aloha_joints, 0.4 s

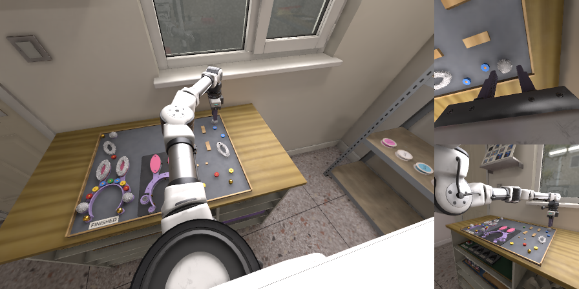R joints -6 93 99 43 82 86 58, 909 -186 58, -1 0 -100, 100 -7 -1, 42. Torso joints 610. Base. Camera 245 -21 598, 63 -17 -75, -26 -96 0
[-0.096, 1.618, 1.725, 0.747, 1.425, 1.509, 1.004, 0.38, 0.610, 0.000, 0.000, 0.000]

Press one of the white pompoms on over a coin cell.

[-0.104, 1.613, 1.728, 0.762, 1.430, 1.497, 0.997, 0.38, 0.610, 0.000, 0.000, 0.000]
